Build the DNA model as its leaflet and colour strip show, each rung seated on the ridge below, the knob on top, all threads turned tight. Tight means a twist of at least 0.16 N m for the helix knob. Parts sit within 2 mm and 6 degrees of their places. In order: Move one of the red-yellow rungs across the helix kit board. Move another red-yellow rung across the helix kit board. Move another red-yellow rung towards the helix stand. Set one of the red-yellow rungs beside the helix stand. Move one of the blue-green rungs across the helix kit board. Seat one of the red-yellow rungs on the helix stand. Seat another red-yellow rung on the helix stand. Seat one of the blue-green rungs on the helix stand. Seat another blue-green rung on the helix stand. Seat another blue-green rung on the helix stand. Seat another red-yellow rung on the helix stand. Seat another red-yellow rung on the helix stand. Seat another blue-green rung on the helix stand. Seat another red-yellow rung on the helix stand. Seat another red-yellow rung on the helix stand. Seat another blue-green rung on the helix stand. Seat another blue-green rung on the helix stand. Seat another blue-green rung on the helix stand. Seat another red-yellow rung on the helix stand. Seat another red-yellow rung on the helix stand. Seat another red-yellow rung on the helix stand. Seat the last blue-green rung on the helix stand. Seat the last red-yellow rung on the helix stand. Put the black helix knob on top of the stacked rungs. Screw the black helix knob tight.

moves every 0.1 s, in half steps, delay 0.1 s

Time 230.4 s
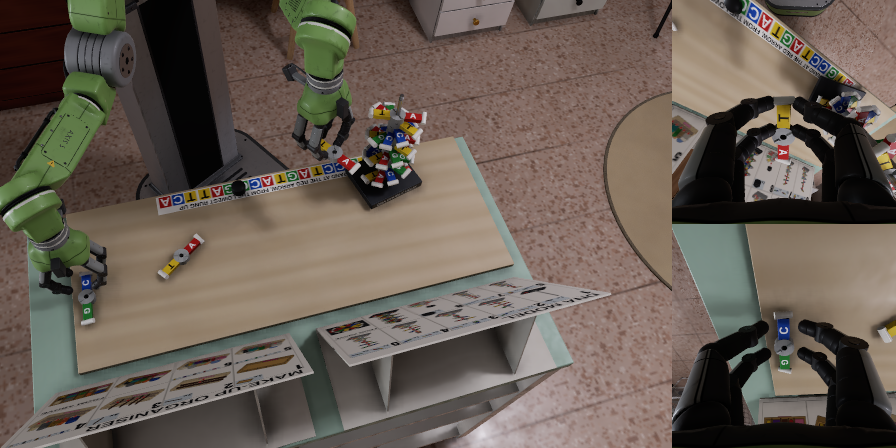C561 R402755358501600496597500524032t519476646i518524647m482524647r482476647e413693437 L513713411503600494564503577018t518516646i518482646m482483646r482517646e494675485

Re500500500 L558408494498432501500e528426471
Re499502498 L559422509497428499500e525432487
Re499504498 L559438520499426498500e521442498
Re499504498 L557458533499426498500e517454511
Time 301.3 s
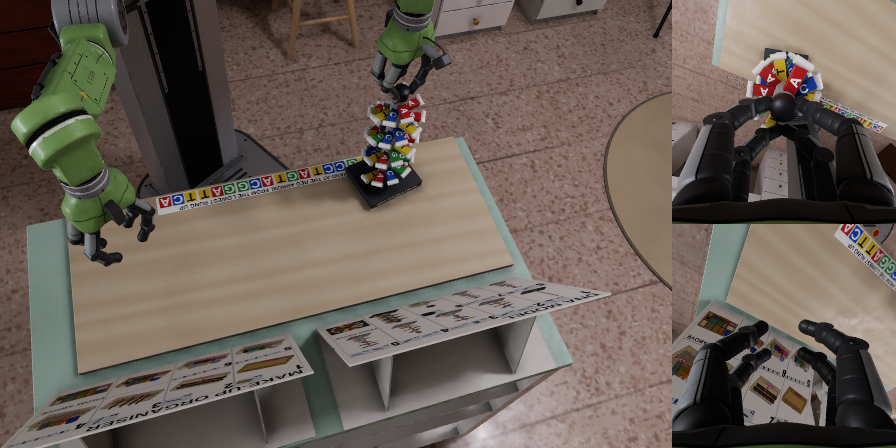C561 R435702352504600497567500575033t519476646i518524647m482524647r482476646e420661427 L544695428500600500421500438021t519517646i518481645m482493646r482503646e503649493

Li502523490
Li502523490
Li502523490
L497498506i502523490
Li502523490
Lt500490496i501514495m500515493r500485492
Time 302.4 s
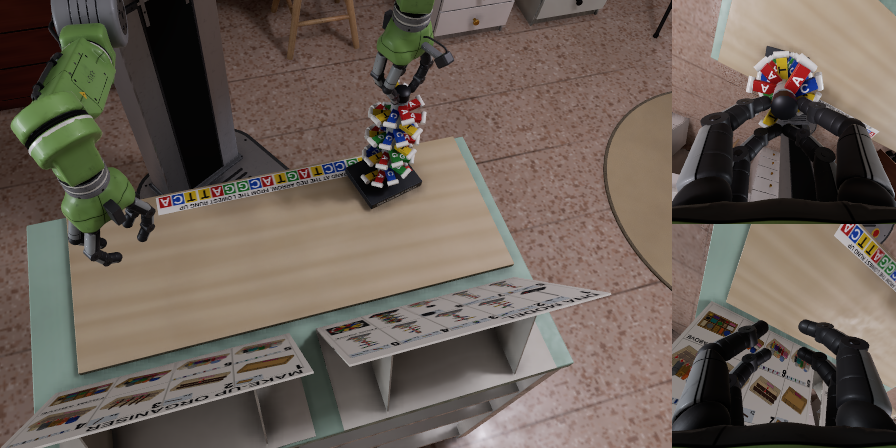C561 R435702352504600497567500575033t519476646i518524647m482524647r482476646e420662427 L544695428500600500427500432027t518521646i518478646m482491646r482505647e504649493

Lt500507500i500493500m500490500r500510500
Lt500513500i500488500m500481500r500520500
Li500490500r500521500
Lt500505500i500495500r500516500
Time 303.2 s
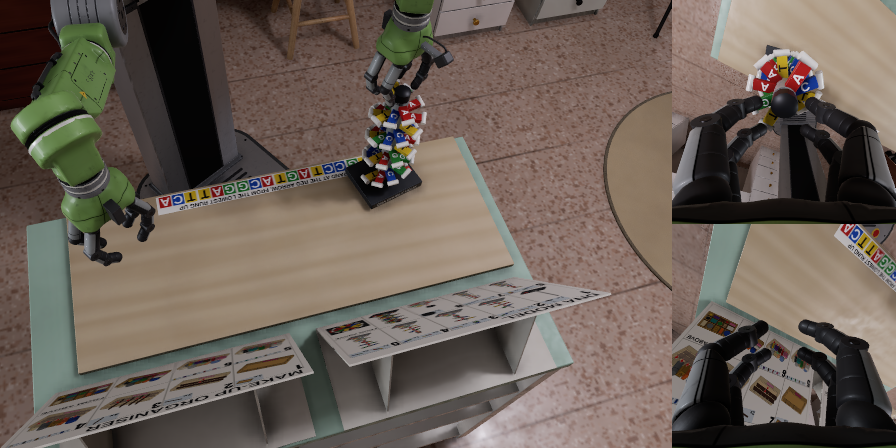C561 R435702352504600497567500575033t519476646i518524647m482524647r482476646e420662427 L543695428500600500427500432045t518530646i518469646m482471646r482529647e504649493

L495498507
L485496519
L469496526
L449494523
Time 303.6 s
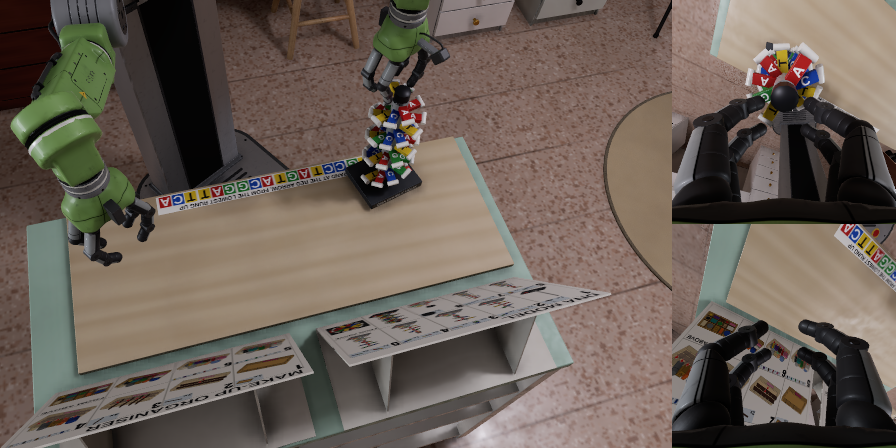C561 R435702352504600497567500575033t519476646i518524647m482524647r482476646e420662427 L542695430500600500427500432042t518529646i518471646m482471646r482529647e503650494

L433494502
L426496460501500502500
L424500427
L428500414
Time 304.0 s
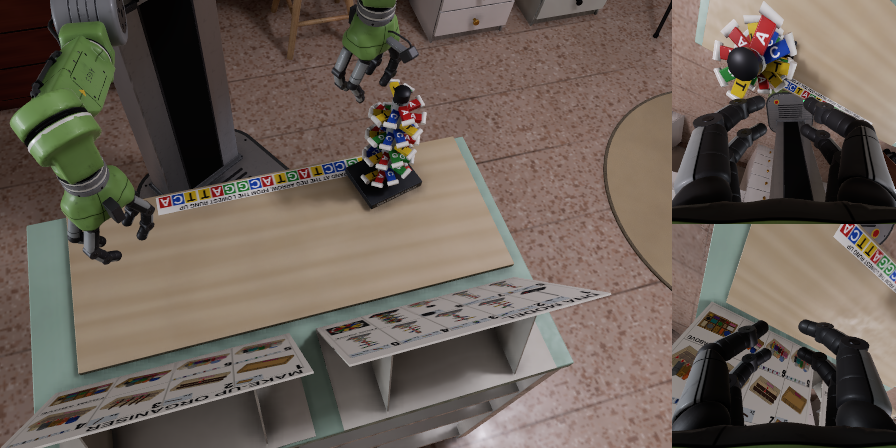C561 R434702352504600497567500575033t519476646i518524647m482524647r482476646e420661427 L528694427500600500427500432042t518529646i518471646m482471646r482529647e498655495

L435498422
L451496443
L467498468
L485498490
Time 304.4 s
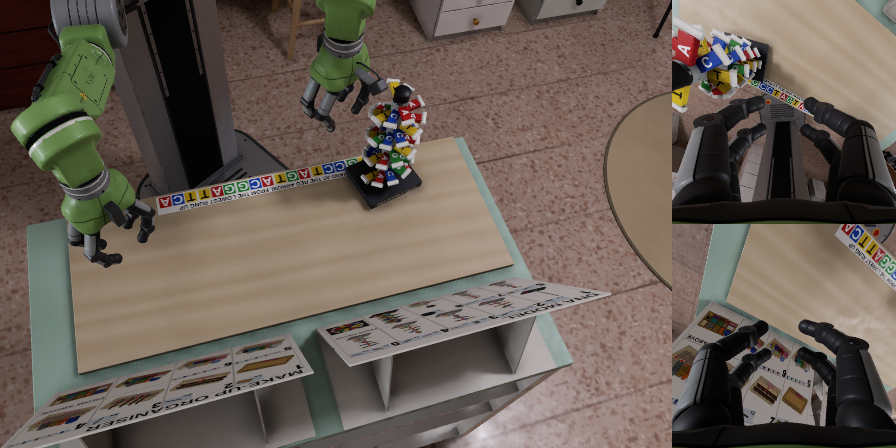C561 R435702351504600497566500575033t519476646i518524647m482524647r482476646e420662427 L516694411500600501427501432042t518529646i518471646m482471646r482529647e496653483

hold
hold
hold
hold
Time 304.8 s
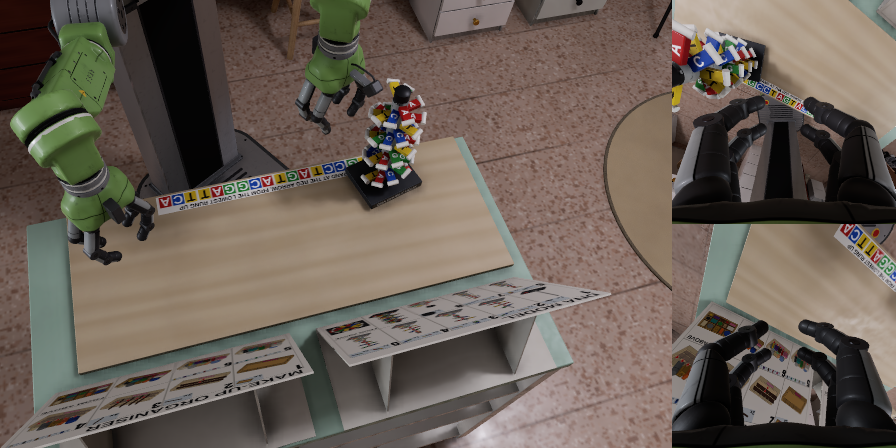C561 R435702352504600497567500575033t519476646i518524647m482524647r482476646e420662427 L515694411500600500427500432042t518529646i518471646m482471646r482529647e495654482

hold
L498498501
L499498503
hold
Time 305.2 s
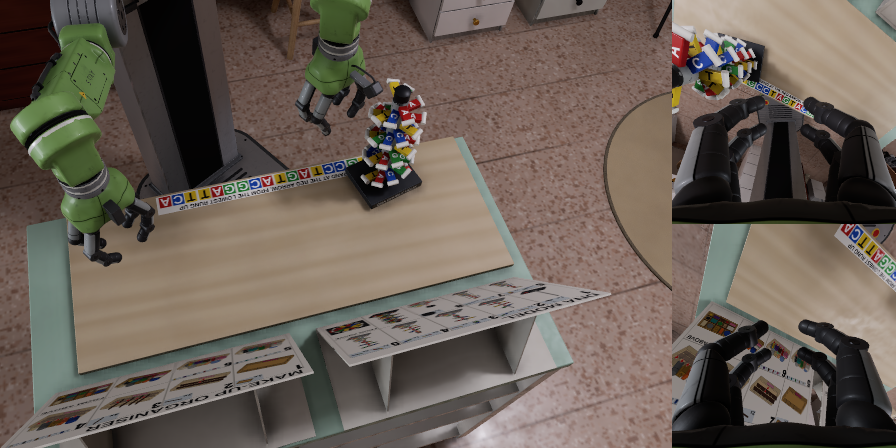C561 R435702352504600497567500575033t519476646i518524647m482524647r482476646e420662427 L515694410500600500427500432042t518529646i518471646m482471646r482529647e496654482

hold
hold
L506498503500488500500e503494501
L513494507500472500500
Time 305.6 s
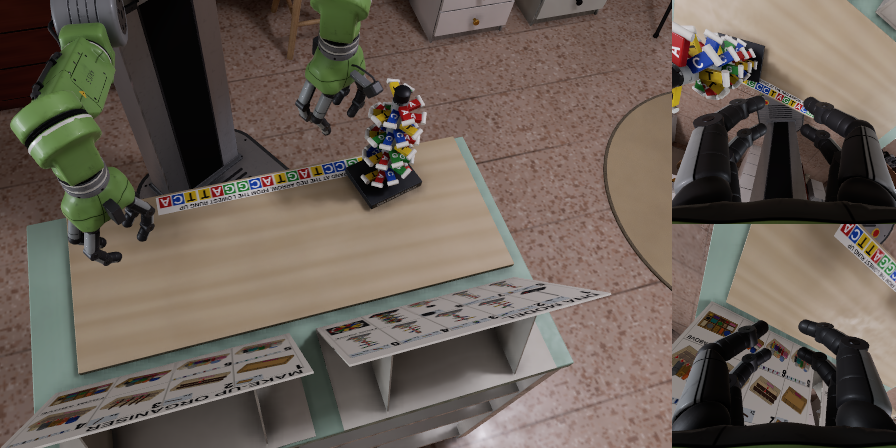C561 R435702352504600497567500575033t519476646i518524647m482524647r482476646e420662427 L515694410500600500427500431042t518529646i518471646m482471646r482529647e496654482

L522488511500450500500
L526486515500434500500
L529484516500426500500
L531484515500424500500
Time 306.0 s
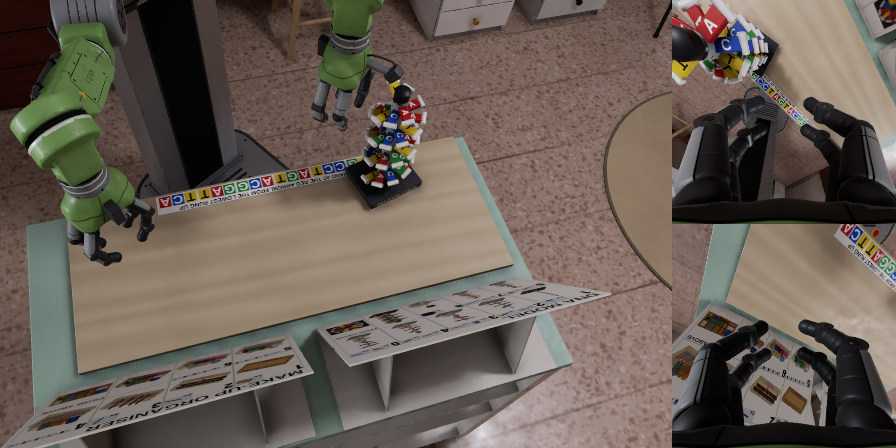C561 R435702352504600497567500575033t519476646i518524647m482524647r482476646e420661427 L520692412499600500459500409042t518529646i518471646m482471646r482529647e497653482

L530484513500424500500
L532482512502424499500
L533482514502424499500
L536486517500424500500
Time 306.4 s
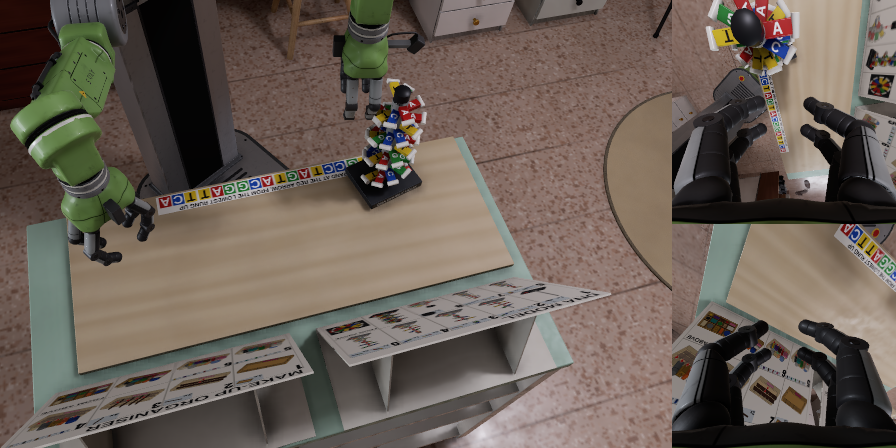C561 R435702352504600497567500575033t519476646i518524647m482524647r482476646e420661427 L526688414499600500514500401042t518529646i518471646m482471646r482529647e500653482

L544492522500424500500
L555496525500424500500
L560498527500426500500
L560502527502434499500
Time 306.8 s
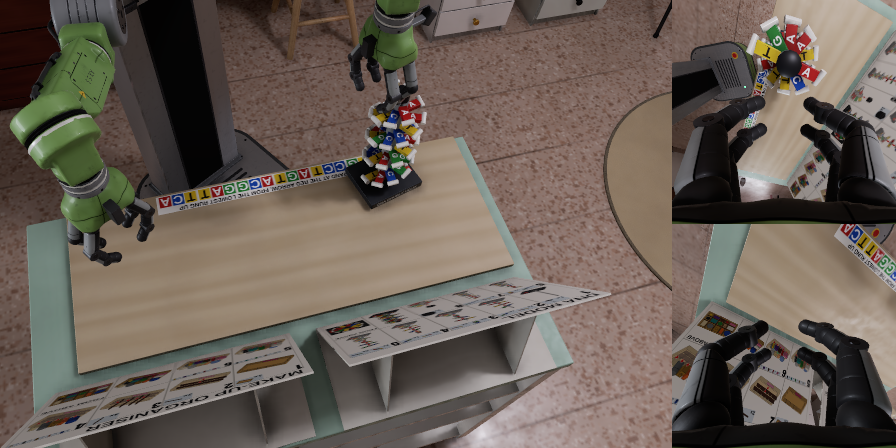C561 R434702352504600497567500575033t519476646i518524647m482524647r482476646e420661427 L536687418499600500564500423042t518529646i518471646m482471646r482529647e504653483

L541516521
L518530513500498500500
L505530509499516498500
L497522506499520498500
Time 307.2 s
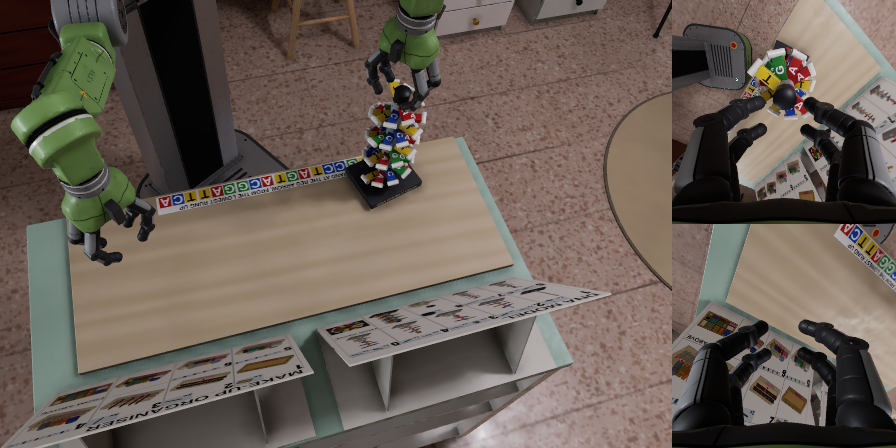C561 R435702352504600497567500575033t519476646i518524647m482524647r482476646e420661427 L544691422499600500578501437042t518529646i518471646m482471646r482529647e507655484

L496514505500518500500
L496510505500514500500
L500506504500510500500
L500504504
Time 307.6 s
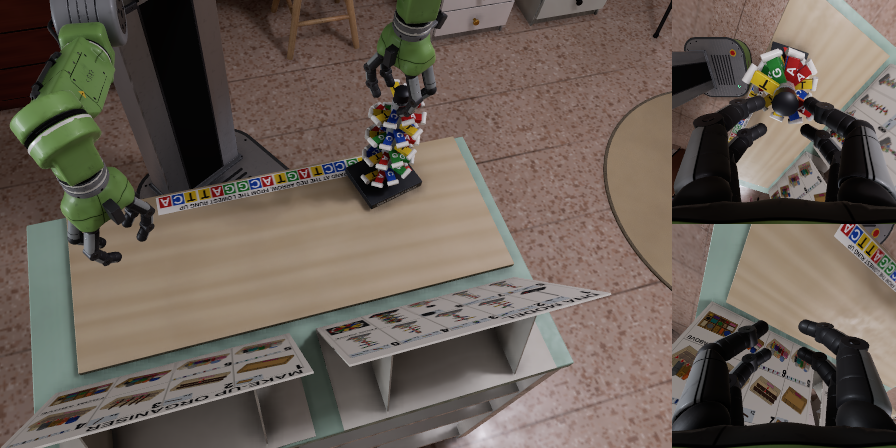C561 R434702352504600497567500575033t519476646i518524647m482524647r482476646e420661427 L543695422500600500570500428042t518529646i518471646m482471646r482529647e507658485

hold
hold
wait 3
L497498504
hold
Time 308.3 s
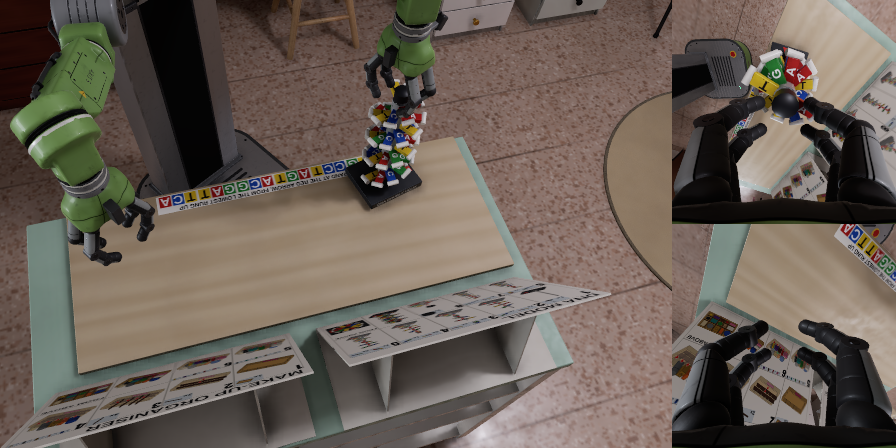C561 R435702352504600497567500575033t519476646i518524647m482524647r482476646e420661427 L543695422499600500569501428042t518529646i518471646m482471646r482529647e507658485

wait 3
L501498502t500498500i500502500m500502500r500497500
Lt500495500i500504500m500505500r500495500
hold
Lt500495500i500504500m500505500r500495500
